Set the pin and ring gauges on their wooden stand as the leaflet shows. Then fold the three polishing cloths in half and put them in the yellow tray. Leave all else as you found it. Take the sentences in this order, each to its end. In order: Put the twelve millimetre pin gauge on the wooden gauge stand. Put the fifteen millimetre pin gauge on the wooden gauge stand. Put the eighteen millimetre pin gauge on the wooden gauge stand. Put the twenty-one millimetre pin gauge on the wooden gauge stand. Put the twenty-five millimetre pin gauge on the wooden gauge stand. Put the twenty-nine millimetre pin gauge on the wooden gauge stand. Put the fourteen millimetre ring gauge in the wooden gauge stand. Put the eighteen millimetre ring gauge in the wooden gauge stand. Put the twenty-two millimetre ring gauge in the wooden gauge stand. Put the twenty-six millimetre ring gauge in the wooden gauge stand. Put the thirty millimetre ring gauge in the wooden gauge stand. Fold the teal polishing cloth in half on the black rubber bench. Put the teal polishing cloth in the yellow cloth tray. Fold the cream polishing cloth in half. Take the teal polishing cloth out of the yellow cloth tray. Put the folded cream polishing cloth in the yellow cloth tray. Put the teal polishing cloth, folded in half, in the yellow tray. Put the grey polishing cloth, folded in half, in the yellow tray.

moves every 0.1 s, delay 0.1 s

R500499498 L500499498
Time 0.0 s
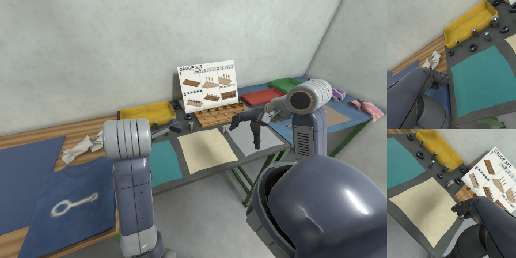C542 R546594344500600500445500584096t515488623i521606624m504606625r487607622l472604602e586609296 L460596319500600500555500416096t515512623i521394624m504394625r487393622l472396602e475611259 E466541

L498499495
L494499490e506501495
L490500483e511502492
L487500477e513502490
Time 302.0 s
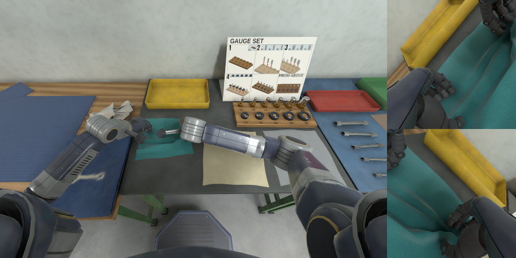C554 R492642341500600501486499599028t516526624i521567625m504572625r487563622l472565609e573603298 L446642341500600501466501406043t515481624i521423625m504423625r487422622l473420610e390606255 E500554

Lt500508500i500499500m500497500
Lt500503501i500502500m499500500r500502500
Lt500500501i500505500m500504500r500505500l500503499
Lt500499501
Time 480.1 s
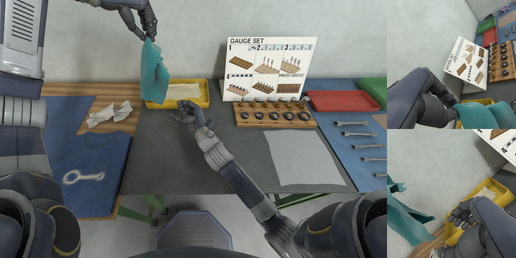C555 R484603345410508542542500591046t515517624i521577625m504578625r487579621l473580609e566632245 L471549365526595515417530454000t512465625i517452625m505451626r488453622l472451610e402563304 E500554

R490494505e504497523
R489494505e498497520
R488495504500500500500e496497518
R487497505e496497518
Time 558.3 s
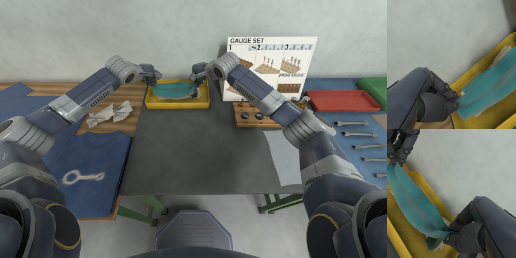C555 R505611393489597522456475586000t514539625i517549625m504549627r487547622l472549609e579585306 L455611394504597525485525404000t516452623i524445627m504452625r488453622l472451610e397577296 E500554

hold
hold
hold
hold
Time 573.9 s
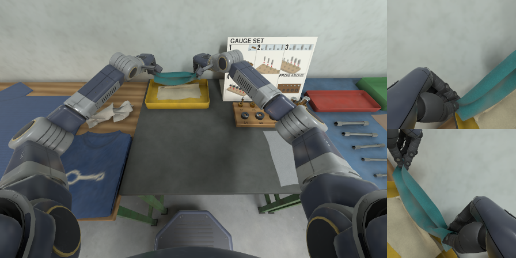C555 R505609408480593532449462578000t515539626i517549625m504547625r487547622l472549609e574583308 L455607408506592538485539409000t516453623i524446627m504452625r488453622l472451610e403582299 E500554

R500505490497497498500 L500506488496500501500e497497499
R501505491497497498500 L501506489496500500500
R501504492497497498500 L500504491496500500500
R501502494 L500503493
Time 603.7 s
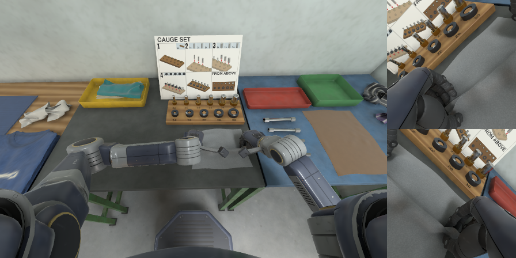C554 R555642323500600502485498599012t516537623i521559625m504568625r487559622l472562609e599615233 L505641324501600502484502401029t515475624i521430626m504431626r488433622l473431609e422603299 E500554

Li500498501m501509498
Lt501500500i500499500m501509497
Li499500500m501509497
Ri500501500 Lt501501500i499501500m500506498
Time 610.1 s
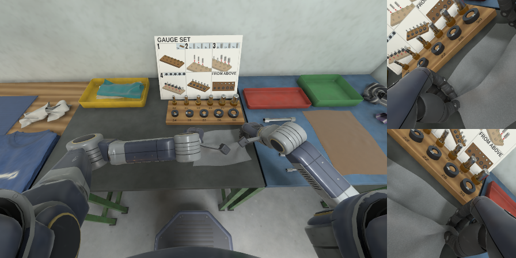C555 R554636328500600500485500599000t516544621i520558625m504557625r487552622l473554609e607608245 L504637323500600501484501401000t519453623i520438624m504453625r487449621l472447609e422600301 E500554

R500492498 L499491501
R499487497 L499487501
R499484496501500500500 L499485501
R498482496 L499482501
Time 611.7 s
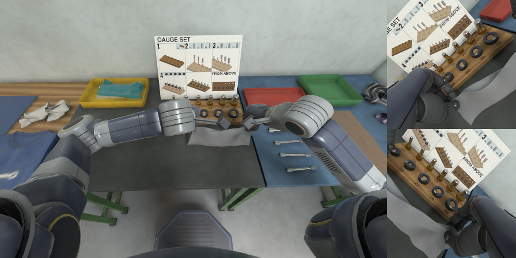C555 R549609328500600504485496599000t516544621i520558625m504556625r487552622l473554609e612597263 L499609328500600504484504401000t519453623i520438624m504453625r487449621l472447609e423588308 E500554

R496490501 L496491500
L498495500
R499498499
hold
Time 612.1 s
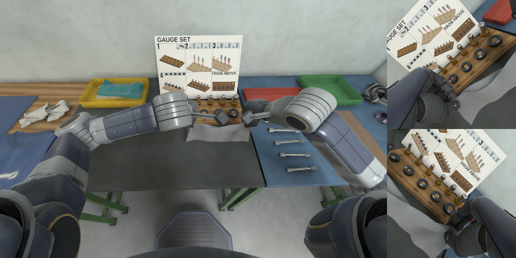C555 R548605328500600505485495599000t516544621i520558625m504556625r487552622l473554609e612594267 L498605329500600505484505401000t519453623i520438624m504453625r487449621l472447609e422587309 E500554

hold
hold
hold
hold
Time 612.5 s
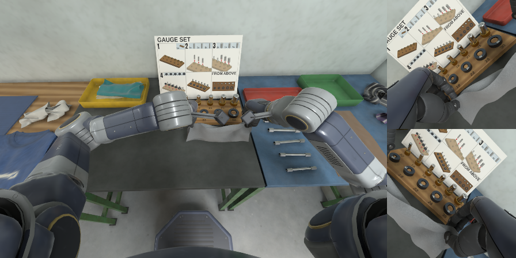C555 R548605328500600505485495599000t516544621i520558625m504556625r487552622l473554609e612594267 L498605329500600505484505401000t519453623i520438624m504453625r487449621l472447609e422587309 E500554

hold
hold
hold
hold
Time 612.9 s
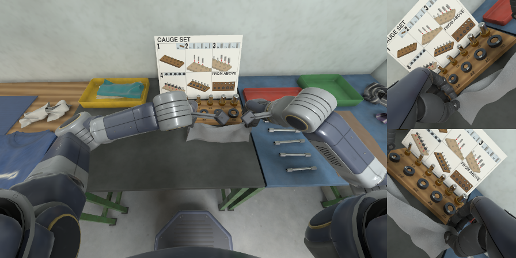C555 R548605328500600505485495599000t516544621i520558625m504556625r487552622l473554609e612594267 L498605329500600505484505401000t519453623i520438624m504453625r487449621l472447609e422587309 E500554

hold
hold
hold
hold
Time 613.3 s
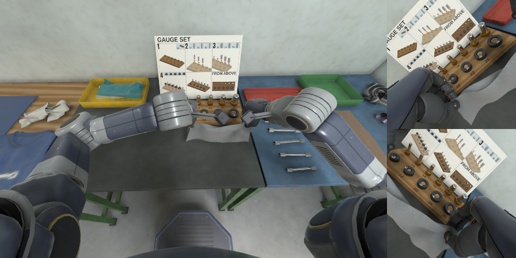C555 R548605328500600505485495599000t516544621i520558625m504556625r487552622l473554609e612594267 L498605329500600505484505401000t519453623i520438624m504453625r487449621l472447609e422587309 E500554

hold
B500502500
B500509500
B501520501
B502532502
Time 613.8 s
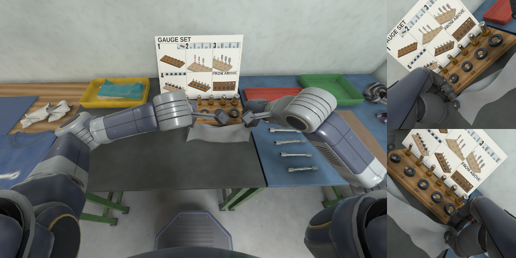C555 R547605328499600505485495599000t516544621i520558625m504556625r487552622l473554609e611594267 L498605329500600505484505401000t519453623i520438624m504453625r487449621l472447609e422587309 E500554

Ll500501500 B502542502
B502551502
B502557502
B502562503
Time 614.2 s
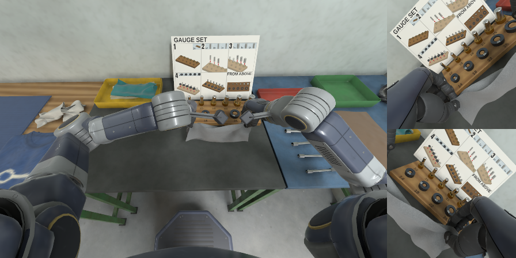C555 R547605328500600505485495599000t516544621i520558625m504556625r487552622l473554609e614594267 L497605329500600505484505401000t519453623i520438624m504453625r487449621l472448609e425587308 E500554

L500499499 B502564503
B503565503
B503564503
B502561502
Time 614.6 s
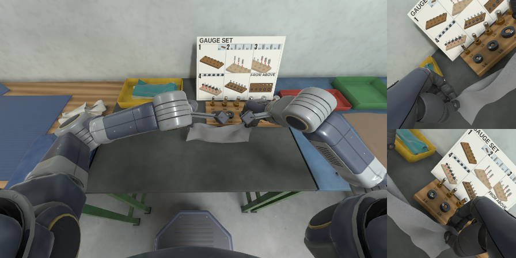C554 R548605328500600505485495599000t516544621i520558625m504556625r487552622l473554609e615594267 L498605329500600505484505401000t519453623i520438624m504453625r487449621l472448609e426587309 E500554

B502555502
B502548502
B501539502
B501529501
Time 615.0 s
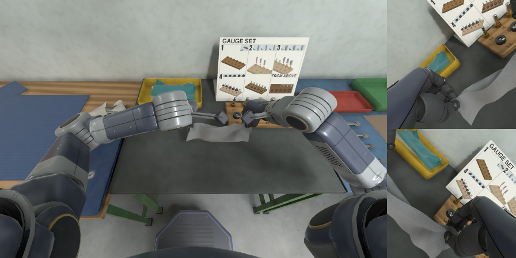C555 R548605328500600505485495599000t516544621i520558625m504556625r487552622l473554609e615594267 L498605329500600505484505401000t519453623i520438624m504453625r487449621l472448609e426587309 E500554

B501519501
hold
hold
hold
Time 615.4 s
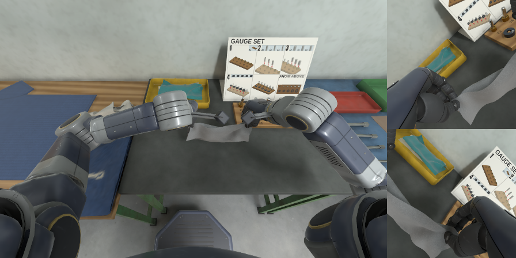C555 R548605328500600505485495599000t516544621i520558625m504556625r487552622l473554609e613594267 L499605329501600505484505401000t519453623i520438624m504453625r487449621l472448609e424587309 E500554

hold
hold
hold
hold
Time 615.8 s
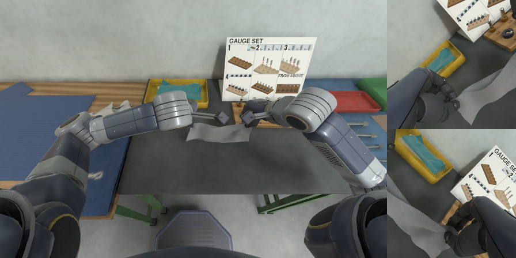C555 R548605328500600505485495599000t516544621i520558625m504556625r487552622l473554609e612594267 L498605329500600505484505401000t519453623i520438624m504453625r487449621l472448609e422587309 E500554

hold
hold
R496499501 L496499501
R492499504 L492499504
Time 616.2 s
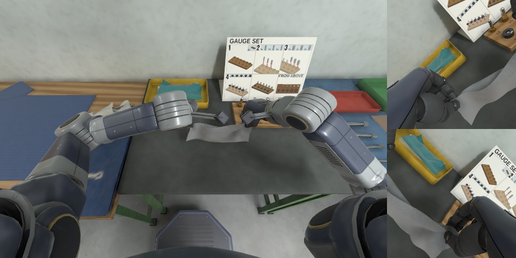C555 R548605328499600505485495599000t516544621i520558625m504556625r487552622l473554609e612594267 L498605329500600505484505401000t519453623i520438624m504453625r487449621l472448609e422587309 E500554

R488500506 L488500507500500499500
R486500508501501501500 L485500508501501499500
R484499509 L483499509501501499500
R482499509501500501500 L482499510
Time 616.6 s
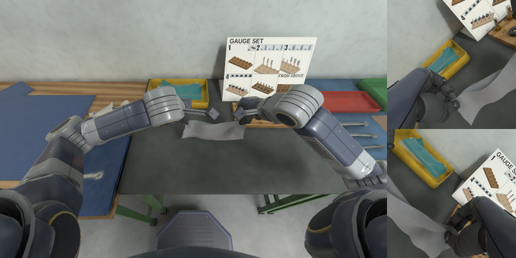C555 R543605332499600505486494599000t516544621i520558625m504556625r487552622l473554609e610594272 L493605332501600505483506402000t519453623i520438624m504453625r487449621l472448609e417588306 E500554

R482499510501500501500 L482500511500500499500
R483500511 L482500511501501498500
R483500511501501501500 L482499510e482502487
R482499510501501502500 L482499510501500499500e484500488
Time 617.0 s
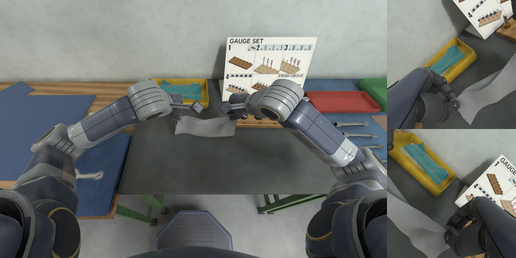C555 R535605337498600506486494599000t516544621i520558625m504556625r487552622l473554609e605593281 L485605338503600506482506402000t519453623i520438624m504453625r487449621l472448609e409590301 E500554

R483499510 L483499511501500499500
R484500511501500501500 L483500511500501499500
R484500511e490495514 L483500512500501499500
R484500512501500501500e490494514 L484500512501500499500
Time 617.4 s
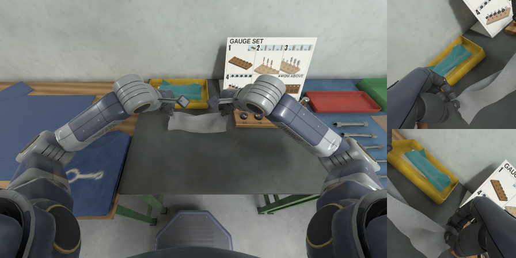C555 R528605342496600507487492599000t516544621i520558625m504556625r487552622l473554609e600592287 L478605343504600506482507402000t519453623i520438624m504453625r487449621l472448609e403590295 E500554

R484501512 L484500512501500499500
R485501512 L485500513
R486500513 L485501513501500500500
R486501514501500500500 L485501513
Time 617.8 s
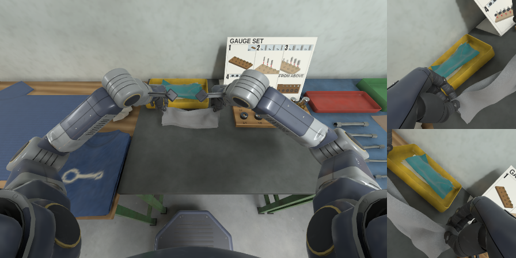C555 R521605348495600508487492599000t516544621i520558625m504556625r487552622l473554609e596589293 L471605350505600507482508402000t519453623i520438624m504453625r487449621l472448609e399591291 E500554

R486501514 L486501514501500500500
R486502513501500501500 L486501514e494498495
R487502513502500501500 L486502514501500500500e495498495
R487502514 L487502514e496499496
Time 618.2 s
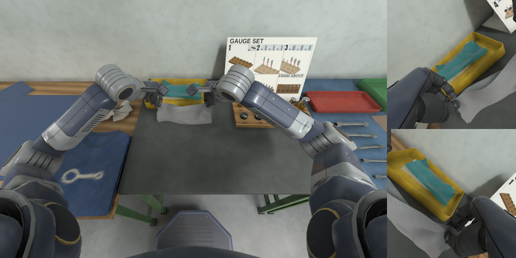C555 R515607355495599509487491599000t516544621i520558625m504556625r487552622l473554609e590588298 L465606356505600508481509402000t519453623i520438624m504453625r487449621l472448609e397592289 E500554

R488502514 L488502514501500500500
R489503514501500500500 L488503514
R491505514 L490505514501500500500
R492507514 L492507514
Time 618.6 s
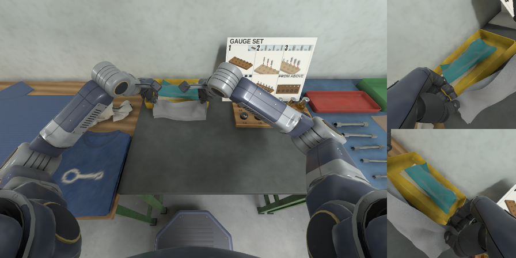C555 R510608362495599510487490599000t516544621i520558625m504556625r487552622l473554609e585588302 L460608363505599509481510402000t519453623i520438624m504453625r487449621l472448609e396591287 E500554

R494509514 L494509514501500500500
R496510514e493499504 L495510514
R497512514e495499503 L496511514
R498512514 L498512514
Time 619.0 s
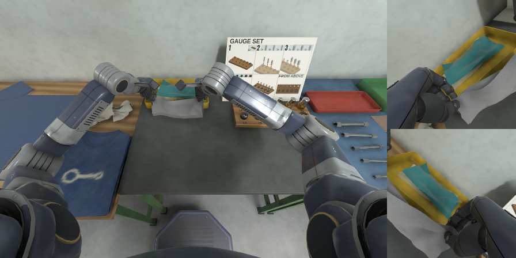C555 R507612369495599510487490599000t516544621i520558625m504556625r487552622l473554609e582587303 L457612370505599509481510402000t519453623i520438624m504453625r487449621l472448609e397593287 E500554

R499511514 L499512515
R500510515 L499511515
R500509516501500500500 L499509516501500500500e505498507
R500509517502501500500 L500508517502500500500e505498507
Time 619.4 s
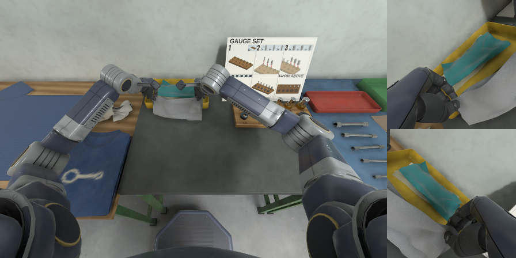C555 R507618376495599510487490599000t516544621i520558625m504556625r487552622l473554609e579588304 L456618377505599509481510402000t519453623i520438624m504453625r487449621l472448609e399594289 E500554

R500508517 L500507517e507499508
R500506518502500500500 L500507517502500500500e508500508
R500505518 L500505518e508498509
R501505518502500500500 L501505519502499500500e509497510
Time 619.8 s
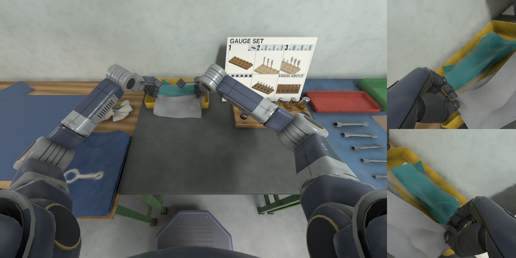C555 R507621384495599512487487598000t516544621i520558625m504556625r487552622l473554609e576588305 L456621385505599511481512403000t519452623i520438624m504453625r487449621l472448609e401593292 E500554

R501505519503500500500 L501505519503499500500
R501505518 L501505518
R501505518502500501500 L500505518502500500500
R501505518503500501500 L500505518503500500500
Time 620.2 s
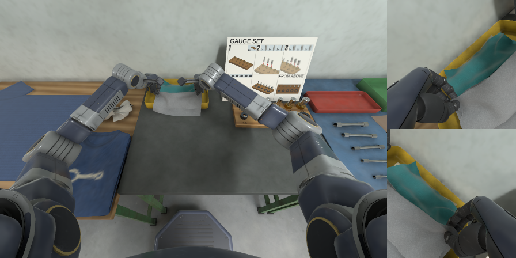C555 R507624393495599514487485598000t516544621i520558625m504556625r487552622l473554609e573587307 L456624394506599514482515403000t519452623i520438624m504453625r487449621l472448609e405592296 E500554

R501505518504500500500 L501505518504500500500
R500505518504500500500 L501505518504500500500
R500506517504500500500 L500505518503500500500
R501506517503500500500 L501506518503500500500
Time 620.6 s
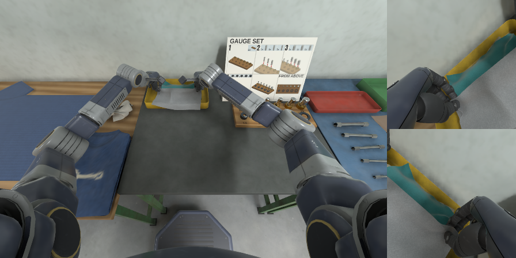C555 R507627402495598519487480597000t516544621i520558625m504556625r487552622l473554609e568587308 L457627403506598518482519404000t519452623i520438624m504453625r487449621l472448609e410591299 E500554

R501507517503500500500 L501507517504500500500
R501508517503500500500e486494505 L501508517
R501508515503501500500 L500508515503500500500
R501507514 L501507514
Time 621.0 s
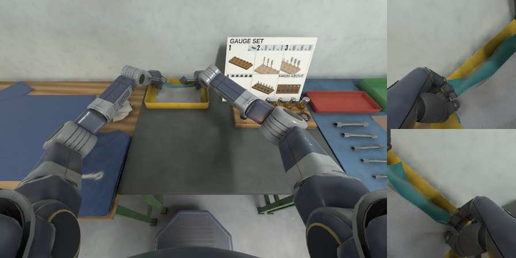C555 R508630410496597523487477596000t516544621i520558625m504556625r487552622l473554609e563586310 L457630411506597522481523404000t519452623i520438624m504453625r487449621l472448609e415591303 E500554

R500506510502500500500 L501506510
R501504507 L500504507502500500500
L500502503
hold
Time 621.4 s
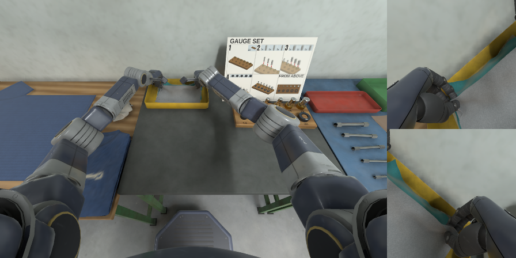C555 R508633415496597525487475596000t516544621i520558625m504556625r487552622l473554609e558584311 L457633416506597524481525405000t519452623i520438624m504453625r487449621l472448609e419590305 E500554

hold
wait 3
L501499498
L502498498
hold
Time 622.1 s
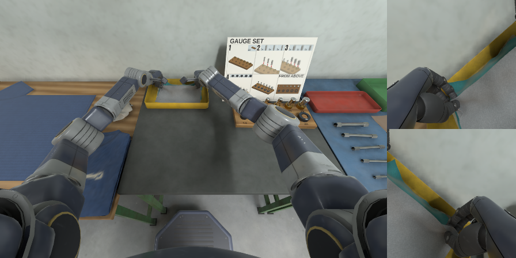C555 R508633415496597525487475596000t516544621i520558625m504556625r487552622l473554609e558585311 L457633416506597525481526405000t519452623i520438624m504453625r487449621l472448609e419590305 E500554

hold
hold
R500501498501500500500 L501501498
R500503498502500500500 L501503497501500500500
R501504497 L501504497502500500500e499502498
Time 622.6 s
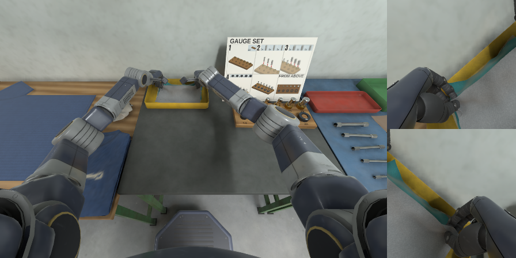C555 R508633415496597526487474596000t516544621i520558625m504556625r487552622l473554609e558585311 L457633416506597525481526405000t519452623i520438624m504453625r487449621l472448609e420590305 E500554

R501504497502500500500m500494498 L500503497502500500500t499483492l500499500e498501499
Rt500505498i500494497m500499499r500505500l499505501 L500502497t498493496i500504499m500499499r500495501l499494501
Rt499489501i501505499m500509500r500512500l499510501 L501500498501500500500t497512500i501496500m499484501r500488501l499486501
Rt499479503i501513500m500514500r500516500l500517500 Lt496525502i501491501m500480501r500484501l500481500
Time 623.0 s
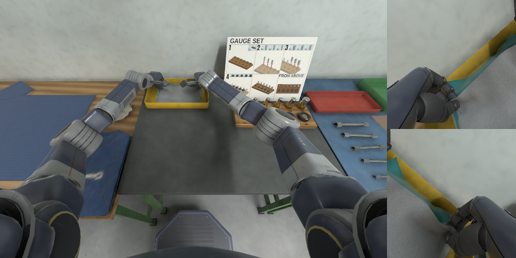C555 R508635414496596528487472595000t516544621i520558625m504556625r487553622l472555609e559586310 L457635415506596527482528406000t519452623i520438624m504453625r487448621l472446610e418591304 E500554

Rt499477503i500515501m500515501r501511500l500512500 Lt496528502i500490501m500476501r500483500l501487499
Rt500485502i500510501m500509501r500510500l501508499 Lt498518501i500493501l501492499
Rt500494500i500503500m500503500l501506499 Lt499506500i500498500m500494499r500494499l501495499
Rt500499500
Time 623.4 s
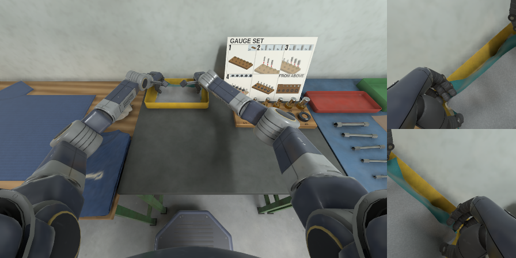C555 R508635414496596528487472595035t515522624i521572625m504572625r488569622l472571610e559586310 L457635415506596528482528406035t515478624i521428625m504429626r487429622l472429609e418591304 E500554

hold
hold
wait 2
R500497499 L501497499
R500495500501500500500 L502495500501500500500
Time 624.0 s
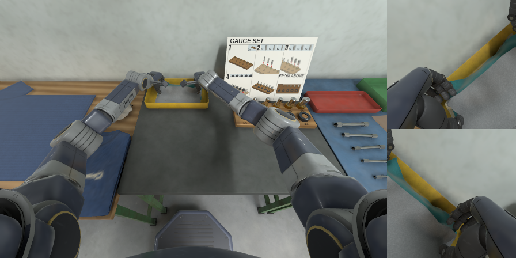C555 R508635414496596528487472595036t515521624i521572625m504572625r487573622l473575609e559586310 L457635415506596527482528406036t515479624i521428625m504428625r487427621l472425609e418591304 E500554

R500493501502500500500 L504493502502500500500
R500492503503500500500 L505492503503500500500
R500492504504500500500 L505492504503500500500
R500493505504500500500 L505493505504500501500
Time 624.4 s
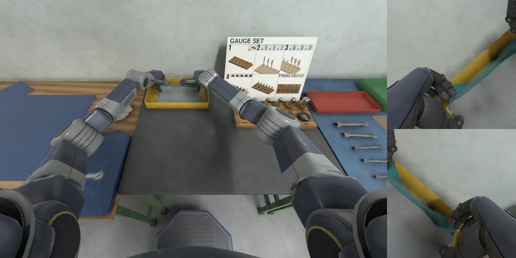C555 R507632416496595530487469594036t515521624i521572625m504572625r487573622l473575609e559586310 L459633417507595530482530407036t515479624i521428625m504428625r487427621l472425609e419591305 E500554

R499495506503500500500 L505495506504500501500
R500497506503500500500 L505496506504500500500
R500498504503500500500 L504497505
R501499503503500500500 L503499503502500500500
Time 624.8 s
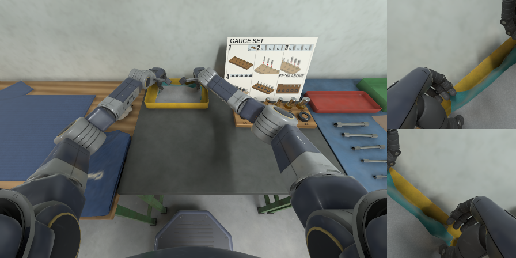C555 R507630419496594535487465593036t515521624i521572625m504572625r487573622l473575609e557585311 L461630420506593535481536408036t515479624i521428625m504428625r487427621l472425609e421590306 E500554

R500500500 L502500501
R500503498 L501502499
R501505498 L501504498
R501506498 L501506498
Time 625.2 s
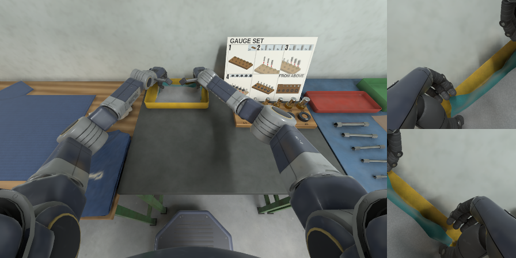C555 R507631420496593537487462592036t515521624i521572625m504572625r487573622l473575609e556585311 L461631422506593537481537409036t515479624i521428625m504428625r487427621l472425609e422590306 E500554

R500505498 L500505498
R500503498 L501503498
L500502498
hold
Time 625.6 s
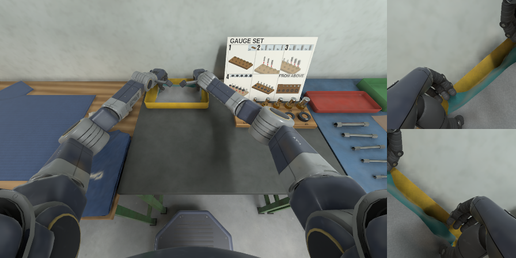C555 R507634420496593537487463592036t515521624i521572625m504572625r487573622l473575609e555586311 L461633421506593537481537409036t515479624i521428625m504428625r487427621l472425609e423591306 E500554

R501499499
hold
R500499498
hold
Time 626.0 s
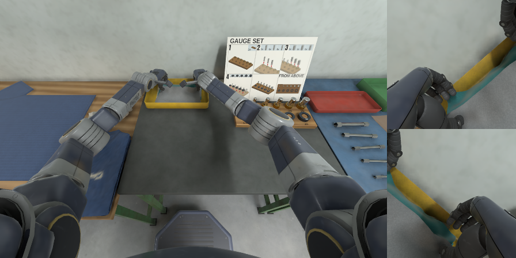C555 R507634420496593537487462592036t515521624i521572625m504572625r487573622l473575609e555586311 L461634421506593537481537409036t515479624i521428625m504428625r487427621l472425609e423591306 E500554

R501500498 L501499498
R501501498 L501500498
R501502497499500500500 L501502498
L501502498499499500500
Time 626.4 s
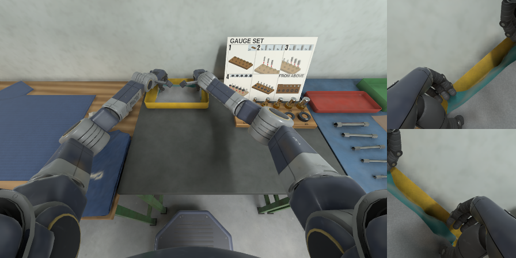C555 R507634420496593537487462592036t515521624i521572625m504572625r487573622l473575609e555586311 L461634421506593537481537409036t515479624i521428625m504428625r487427621l472425609e423591306 E500554

R500500497499500501500 L501500497
R500500496498500501500 L501499496499500500500
R501500494498500500500 L500500494498500500500
R501499494498500500500 L500500493497500500500
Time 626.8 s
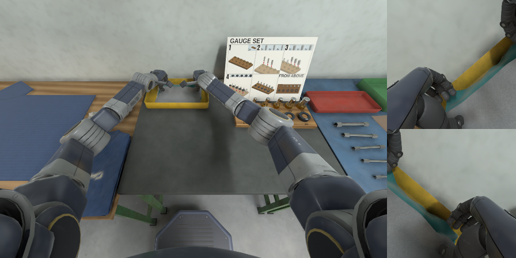C555 R507635420495594535487465593036t515521624i521572625m504572625r487573622l473575609e555586310 L461635421506593535482536408036t515479624i521428625m504428625r487427621l472425609e423591306 E500554

R501500493497500500500 L501500493497500500500
R500500493497500500500 L501499494497500500500
R500500494498500500500 L501499495497500500500
R501500496498500500500 L500499496
